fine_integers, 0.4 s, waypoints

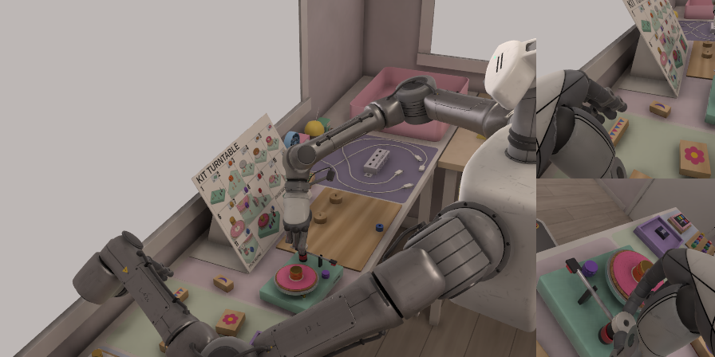R 592 -87 75, 0 -1 -100, -48 88 -1, 9, tips 17 33 122, 19 68 123, 7 48 70, -11 45 61. L 676 313 166, -29 -42 -86, -74 67 -8, 104, tips 9 10 133, 25 -112 135, 7 -113 135, -11 -113 131. Base. Camera -202 1037 1114, 53 -67 -51, -80 -60 -5
59182,-8747,7469,7786,-30386,206,863,1681,3309,12204,1858,6832,12329,712,4753,6963,-1062,4505,6135,67591,31321,16630,10490,-24456,3831,10370,877,989,13310,2491,-11246,13485,650,-11254,13532,-1137,-11326,13128,0,0,0

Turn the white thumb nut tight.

59311,-8972,7499,-2034,-31353,123,0,1784,4212,11981,1993,5925,11971,712,4851,6768,-1059,4509,6088,67594,31342,16631,10500,-24463,3809,10370,877,987,13311,2493,-11248,13484,650,-11251,13532,-1137,-11326,13128,0,-11,-1
